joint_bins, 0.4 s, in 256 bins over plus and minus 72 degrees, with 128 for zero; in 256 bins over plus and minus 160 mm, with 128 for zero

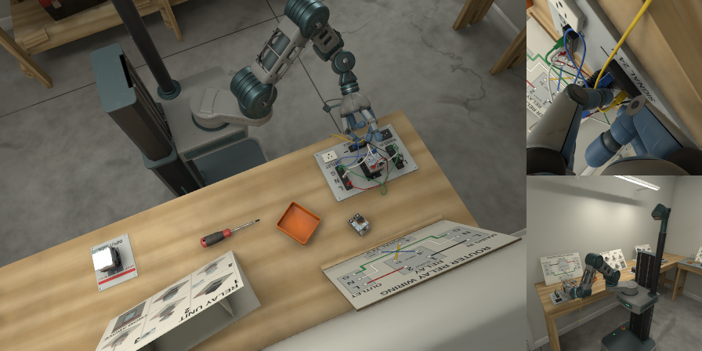R joints 33 -47 41 121 65 25 -16, 497 -306 908, -7 -86 -50, 99 -1 -13, 15, tips 0 -15 158, -24 0 99, 0 19 157, -99 0 154. Torso joints 573. Base. Camera 45 -737 1996, 8 38 -92, 93 -37 -7

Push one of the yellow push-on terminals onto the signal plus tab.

128 128 128 128 128 128 128 24 128 128 127 128 128 128 128 128 128 132 128 129 128 128 128 128
